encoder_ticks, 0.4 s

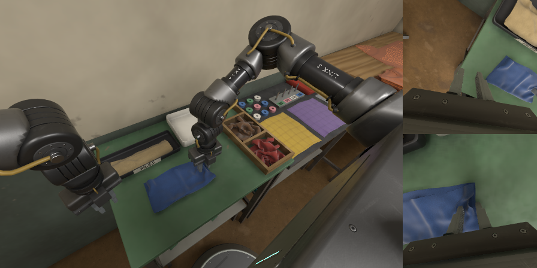R joints 100 6 -123 110 -57 0 16, 441 -82 15, 0 -1 -100, -10 -99 1, 26. L joints 117 33 -126 123 -61 9 7, 451 244 122, 0 0 -100, 21 -98 0, 26. Torso joints 753. Base. Camera 161 175 615, 52 -43 -74, -60 -80 5
3191,2118,643,3295,1403,2046,2229,26,3378,2418,620,3442,1352,2146,2130,26,753,0,0,2048

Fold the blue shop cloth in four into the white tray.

3195,2137,640,3313,1403,2040,2226,26,3361,2388,628,3435,1358,2139,2102,26,753,0,0,2048
